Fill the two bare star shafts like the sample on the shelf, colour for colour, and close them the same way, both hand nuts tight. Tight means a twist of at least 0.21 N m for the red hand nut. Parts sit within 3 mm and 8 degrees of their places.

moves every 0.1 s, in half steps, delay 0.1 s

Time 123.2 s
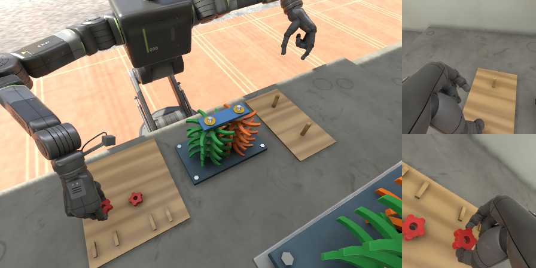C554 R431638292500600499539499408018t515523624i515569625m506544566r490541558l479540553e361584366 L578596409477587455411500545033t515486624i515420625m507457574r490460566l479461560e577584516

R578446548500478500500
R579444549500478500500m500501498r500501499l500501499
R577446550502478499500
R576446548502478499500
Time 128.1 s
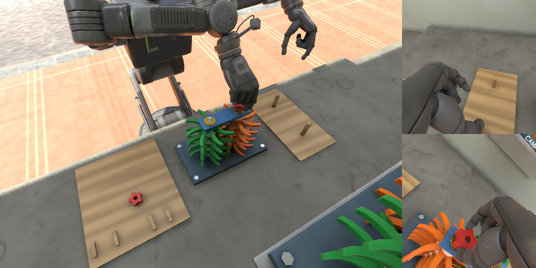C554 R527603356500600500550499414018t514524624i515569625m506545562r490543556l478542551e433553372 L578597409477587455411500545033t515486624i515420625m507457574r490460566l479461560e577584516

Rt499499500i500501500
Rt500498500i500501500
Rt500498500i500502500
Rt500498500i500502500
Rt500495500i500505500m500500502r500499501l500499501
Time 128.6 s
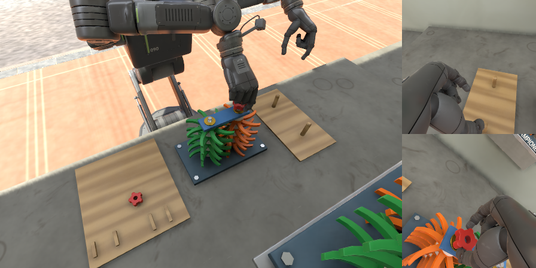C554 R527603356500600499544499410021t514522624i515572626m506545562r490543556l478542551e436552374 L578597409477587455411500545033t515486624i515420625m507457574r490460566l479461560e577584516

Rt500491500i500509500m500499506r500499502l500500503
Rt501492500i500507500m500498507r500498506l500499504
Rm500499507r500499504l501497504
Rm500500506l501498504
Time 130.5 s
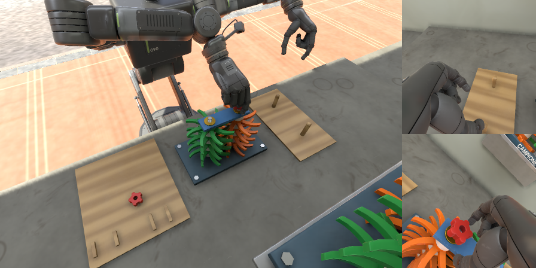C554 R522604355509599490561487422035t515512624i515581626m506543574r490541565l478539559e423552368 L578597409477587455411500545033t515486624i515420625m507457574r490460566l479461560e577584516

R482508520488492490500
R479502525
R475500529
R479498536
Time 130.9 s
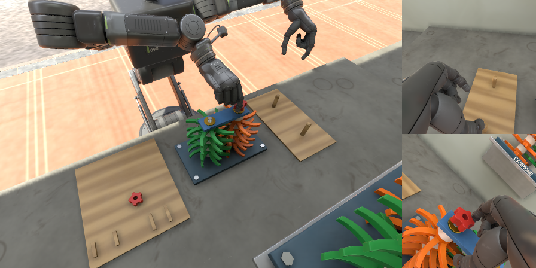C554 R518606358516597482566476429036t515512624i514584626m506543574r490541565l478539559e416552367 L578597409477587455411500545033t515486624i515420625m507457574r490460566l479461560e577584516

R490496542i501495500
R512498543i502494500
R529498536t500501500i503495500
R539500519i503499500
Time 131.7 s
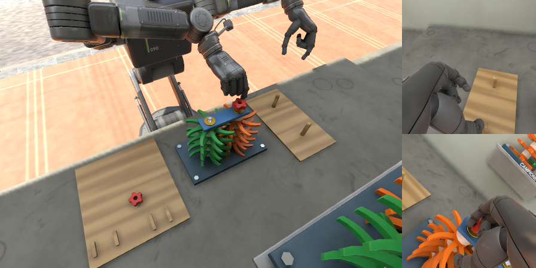C554 R524606366516597482566476429031t515513624i517575625m506543574r490541565l478539559e424550370 L578597410477586455411500545033t515486624i515420625m507457574r490460566l479461560e577583516

R487498460i499506500
R473498468i499505500
R460498479i498503500
R456496497
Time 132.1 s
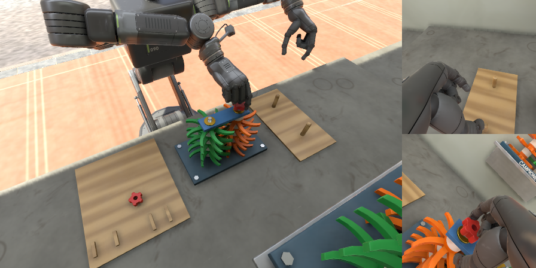C554 R523606359516597483566476429035t515513624i517583626m506543574r490541565l478539559e422552368 L578597409477587455411500545033t515486624i515420625m507457574r490460566l479461560e577583516

R459496516500500500500i498498500
R471498530i498496500
R485498540i499493500
R504498544i500492500
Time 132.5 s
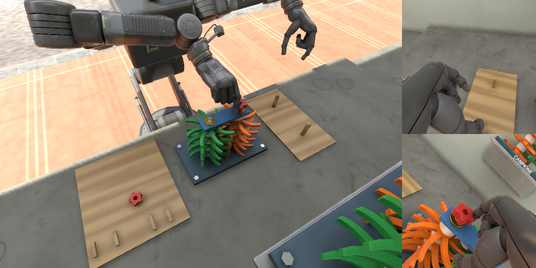C554 R516606360516597483566476429038t515513624i514588625m506543574r490541565l478539559e415551366 L578597409477587455411500545033t515486624i515420625m507457574r490460566l479461560e577584516

R523498543i502492500
R538498533i502494500
R545500513i502499500
R539502490i502502500
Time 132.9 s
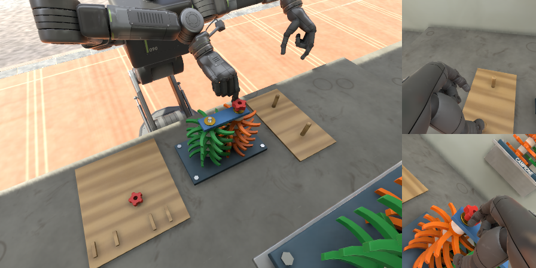C554 R518606367516597482565476428032t515513624i514576625m506543574r490541565l478539559e420550368 L577596410477587455411500545033t515486624i515420625m507457574r490460566l479461560e577584516

R528500472i501504500
R509498462i500506500
R493498460i500507501
R476498464i499507501e476500492
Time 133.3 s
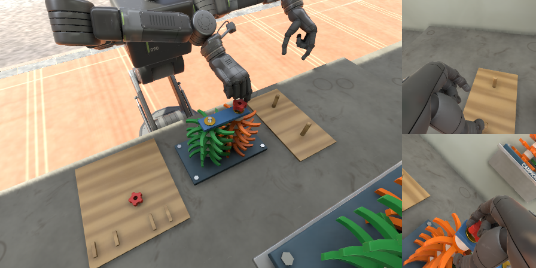C554 R526606364516597483566477429032t515513624i516576625m506543574r490541565l478539559e425552369 L578597410477587455411500545033t515486624i515420625m507457574r490460566l479461560e577583516

R463498471
R458498490i498502500
R456498508i498499499
R464498524i498497499
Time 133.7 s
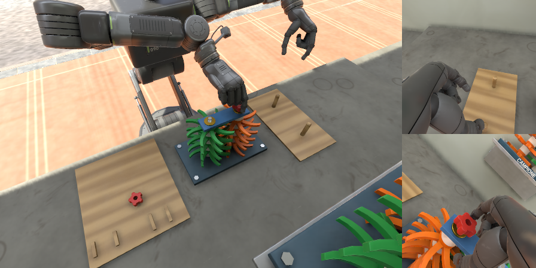C554 R520607358516597483566476429037t515513624i516586626m506543574r490541565l478539559e418552367 L578597409477587455411500545033t515486624i515420625m507457574r490460566l479461560e577583516

R479496536i499494500
R497496542i500493500
R514498544i502492500
R532498535i503493500
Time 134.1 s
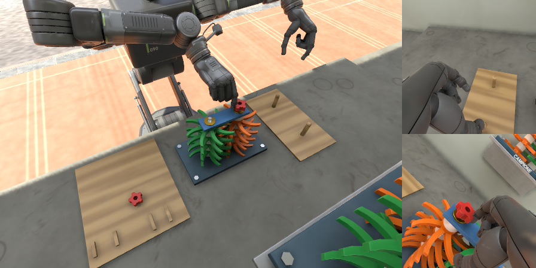C554 R515607363516597482565476428036t515513624i512585625m506543574r490541565l478539559e416550367 L578596409477587455411500545033t515486624i515420625m507457574r490460566l479461560e577584516

R545500524
R542502497i502501501
R533502479i501504501
R516498464i500506501
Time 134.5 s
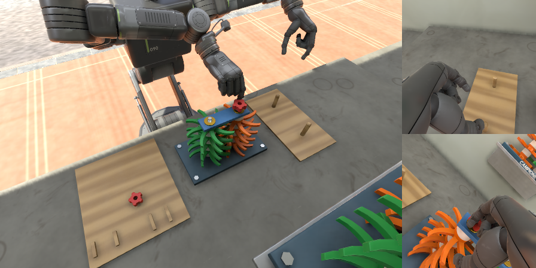C554 R523607368516597483566476429031t515513624i516575625m506543574r490541565l478539559e423551369 L578597410477586455411500545033t515486624i515420625m507457574r490460566l479461560e577584516

R502498459i500507500
R483498461i499507500
R469498469i498505500
R459496483i498503500
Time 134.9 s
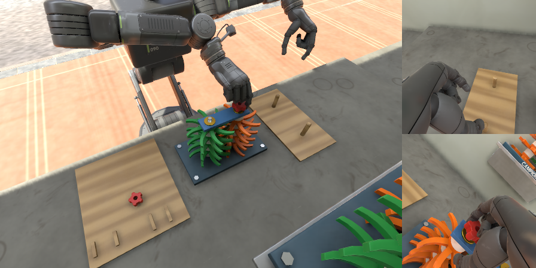C554 R525607360516597483567477429034t515513624i517581626m506543574r490541565l478539559e423553368 L578597410477587455411500545033t515486624i515420625m507457574r490460566l479461560e577583516

R455496500
R462496519i498498500e475484503
R474498533i499495500e489484506
R490498540i500493500
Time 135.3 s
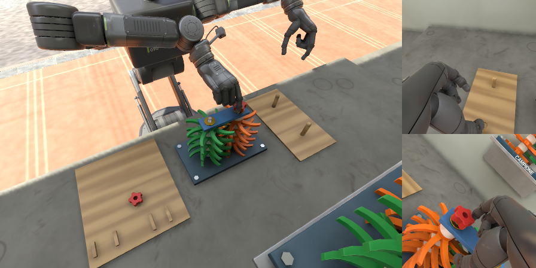C554 R517607359516597483566476429037t515513624i514588625m506543574r490541565l478539559e416552366 L578597409477587455411500545033t515486624i515420625m507457574r490460566l479461560e577583516

R506498545i502492500
R526498539i503492500
R542500531
R545502506i502500500
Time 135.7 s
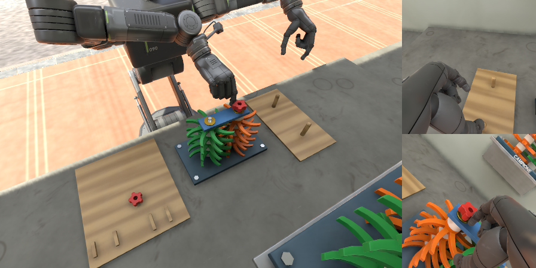C554 R516607366516597482565476428033t515513624i514578625m506543574r490541565l478539559e419550368 L577596409477587455411500545033t515486624i515420625m507457574r490460566l479461560e577583516

R537500486i501503500
R523500470i501505500
R507498461i500506501
R490498461i499507501
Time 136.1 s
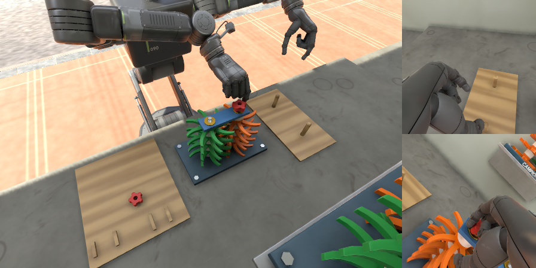C554 R525607365516597483566477429031t515513624i516575625m506543574r490541565l478539559e425552369 L578597410477587455411500545033t515486624i515420625m507457574r490460566l479461560e577583516

R477496462i499506500
R482488464510502509500i498504500
R493480471520500518500
R505482485519492516500i499499500
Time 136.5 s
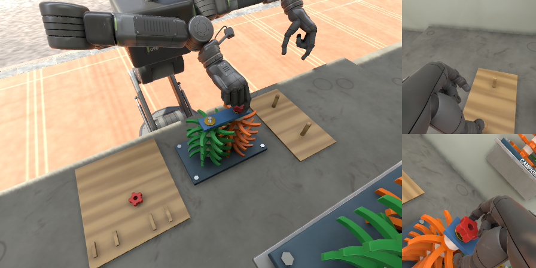C554 R523607357513598485567480428035t515513624i516584625m506543574r490541565l478539559e422553367 L578597409477587455411500545033t515486624i515420625m507457574r490460566l479461560e577583516

R509492495511486511500i500498500
R512496498507480508500i500498500
R511496496507476508500i500498500
R509496496507480506500
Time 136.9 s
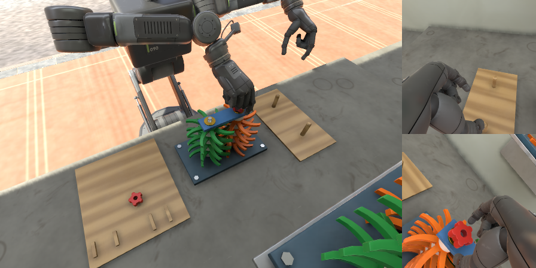C554 R525605355504600496574495433035t515513624i515582626m506543574r490541565l478539559e424555367 L578597409477587455411500545033t515486624i515420625m507457574r490460566l479461560e577583516

R507496497504486505500
R502496499503492503500
hold
hold
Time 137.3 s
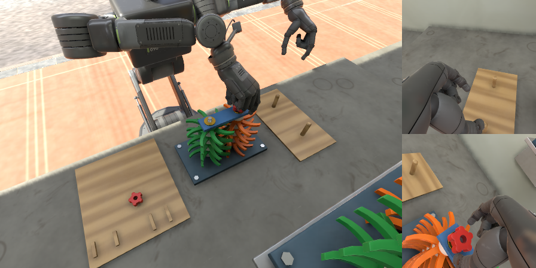C554 R527604354500600501582500442034t515513624i515581626m506543574r490541565l478539559e427558366 L578597409477587455411500545033t515486624i515420625m507457574r490460566l479461560e577583516

R494500502497474499500t500502500i500498500
R493500505497454499500t501506500i501493500
R493500503499464498500t500502500i500498500
Rt500504500i500495500
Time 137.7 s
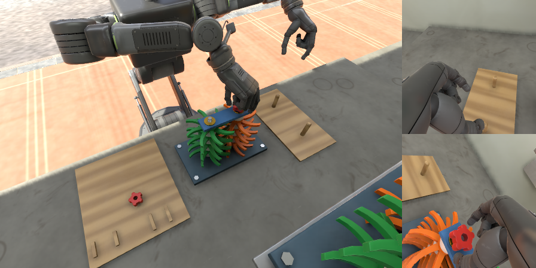C554 R526605355500600500590500457031t515515624i515578626m506543574r490541565l478539559e425561364 L578597410477587455411500545033t515486624i515420625m507457574r490460566l479461560e577583516

Rt500504500i500495500
Ri500494500
Rt500504500i500494500
R497498499t500504500i500494500
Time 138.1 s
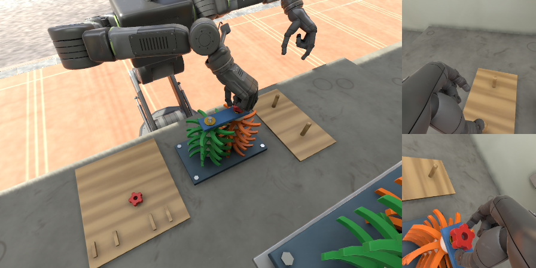C554 R526605355501600500593499463023t515519624i515572626m506543574r490541565l478539559e424562364 L578597410477587455411500545033t515486624i515420625m507457574r490460566l479461560e577583516

Rt500504500i500494500
Rt500504500i500494500
Rt500504500i500494500
Rt500505499i500493498
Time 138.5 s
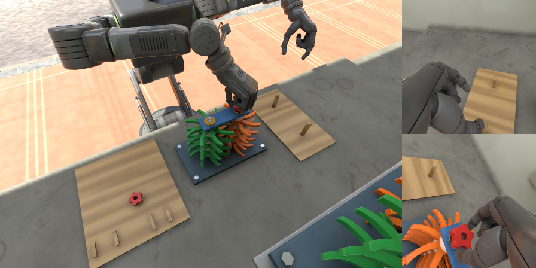C554 R526605355501600500593499462016t515524624i515566626m506543574r490541565l478539559e424562364 L578597409477587455411500545033t515486624i515420625m507457574r490460566l479461560e577583516

Rt501516496i502483494m500500498r500500498l501501498
Rt502520494i504480492m500500497r500500497
Rm500500497l501500497
Rt502522494i504478492m500500497r500500497l501500498
Rt503525492i504474490m500500497r500500497l500500498
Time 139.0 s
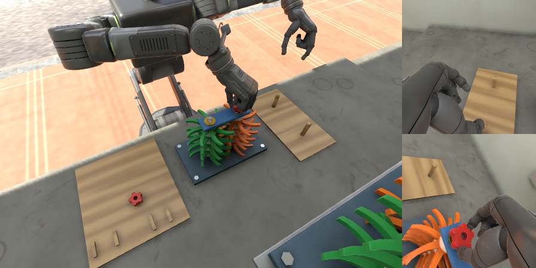C554 R526605355500600500593500462012t515526624i516564625m507544571r490541563l479539557e424562363 L578597409477587455411500545033t515486624i515420625m507457574r490460566l479461560e577583516

R497496503500502500500t503529490i504470487m500500497l500500498
R497496503500514500500t503528490i505471487m500500497r500501497l500500498
R495496504500530500500t503521494i504478492m500500497l500501498
R495496504500538500500t504525492i503474489m500500497r500501497l500501498e513468518
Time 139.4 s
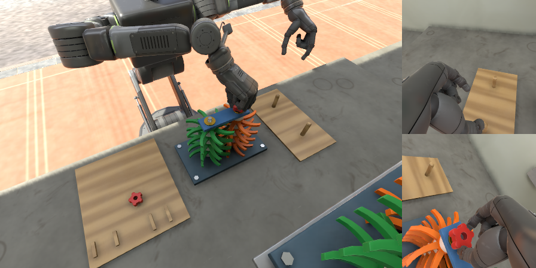C554 R526605355500600500590500456011t513527624i517563625m507544567r490541559l479540554e424561364 L578597409477587455411500545033t515486624i515420625m507457574r490460566l479461560e577583516

R495496504500538500500t506529489i504470486m500500497l500501498
R496496506500538500500t507532487i502466483m500501498r500501498l500501498
R497496508500538500500t510535485i502462480
R495496504498540501500t511539482i506460477m500501499r500501499l500501499
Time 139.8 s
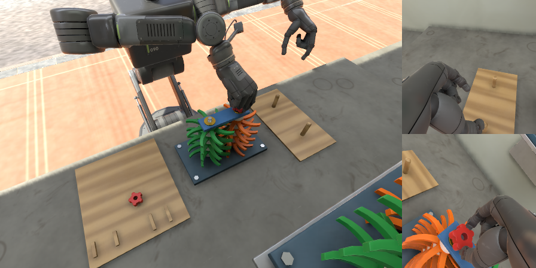C554 R526605355500600500574500433011t511528624i517563625m507544563r490542556l478541551e426555367 L578597409477587455411500545033t515486624i515420625m507457574r490460566l479461560e577584516

R495496504498538501500
R495496504500538500500
R497496503500536500500t510538481i508460478
R497496503500524500500
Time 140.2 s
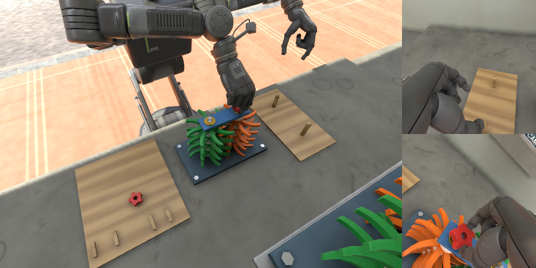C554 R525605355500600500552500415011t513528624i516564625m507545563r490543556l478542551e431552371 L578597409477587455411500545033t515486624i515420625m507457574r490460566l479461560e577584516

hold
hold
hold
R499496503500522500500
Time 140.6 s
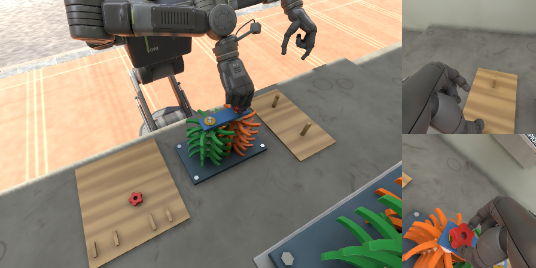C554 R525605355500600500546500411011t515528624i515564625m507545563r490543556l478542551e433551373 L578597409477587455411500545033t515486624i515420625m507457574r490460566l479461560e577584516

R498496505500544500500
R498496505500554500500
R500496504500556500500e547514523
R500496504500556500500e551532515
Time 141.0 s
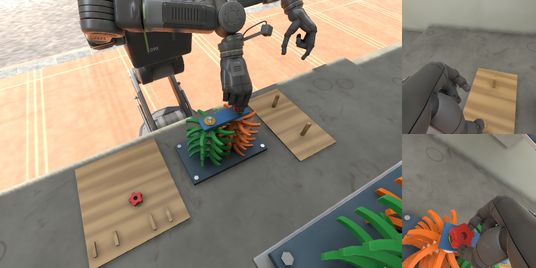C554 R524605356500600500518500402011t515528623i515564625m507545563r490543556l478542551e439550377 L578597409477587455411500545033t515486624i515420625m507457574r490460566l479461560e577584516

R500496504500556500500e554542514
R500496504500556500500e553546516
R500496504500556500500e555546522
R500496504500554500500
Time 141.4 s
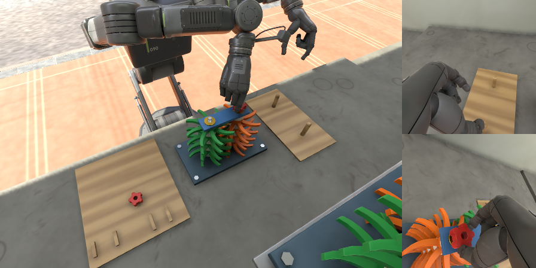C554 R524605356499600500477500403011t514528623i515564625m507545563r490543556l478542551e449557380 L578597409477587455411500545033t515486624i515420625m507457574r490460566l479461560e577583516

R500496504500552500500
R499496503500534500500
hold
R498496501499502498500
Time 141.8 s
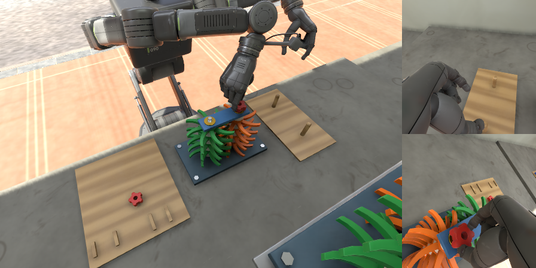C554 R525605357499600500450500414011t514528623i515564625m507545563r490543556l478542551e458562386 L578597410477587455411500545033t515486624i515420625m507457574r490460566l479461560e577584516

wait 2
Rt506530489i506469486
Rt502511498i502489497
R500498500t500499500i500501500
R500498500500498500500i500501500
R498498501500494500500t501499500i500501500
